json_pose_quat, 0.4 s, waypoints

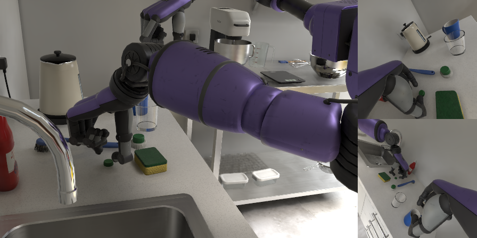R 673 -549 221, 7 4 -100, 92 37 8, 23, tips 29 47 196, 29 117 198, 11 76 129, -17 70 116, -37 68 104. L 905 -198 26, 2 -2 -100, -64 77 -3, 22, tips 29 -48 196, 29 -116 198, 11 -76 129, -18 -70 116, -38 -68 104. Camera 964 671 491, -27 -89 -38, -96 27 4
{"right": {"position": [0.673, -0.549, 0.221], "rotation": [0.018, 0.559, 0.828, 0.039], "gripper": 0.023, "thumb": [0.029, 0.047, 0.196], "index": [0.029, 0.117, 0.198], "middle": [0.011, 0.076, 0.129], "ring": [-0.017, 0.070, 0.116], "little": [-0.037, 0.068, 0.104]}, "left": {"position": [0.905, -0.198, 0.026], "rotation": [0.007, -0.342, 0.940, -0.013], "gripper": 0.022, "thumb": [0.029, -0.048, 0.196], "index": [0.029, -0.116, 0.198], "middle": [0.011, -0.076, 0.129], "ring": [-0.018, -0.070, 0.116], "little": [-0.038, -0.068, 0.104]}}

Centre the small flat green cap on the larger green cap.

{"right": {"position": [0.650, -0.592, 0.235], "rotation": [0.007, 0.573, 0.819, 0.013], "thumb": [0.029, 0.048, 0.196], "index": [0.029, 0.116, 0.198], "middle": [0.011, 0.076, 0.130], "little": [-0.037, 0.069, 0.104]}, "left": {"rotation": [0.007, -0.343, 0.939, -0.018], "gripper": 0.023, "thumb": [0.029, -0.047, 0.196], "index": [0.029, -0.117, 0.198], "middle": [0.011, -0.076, 0.130], "little": [-0.037, -0.068, 0.104]}}
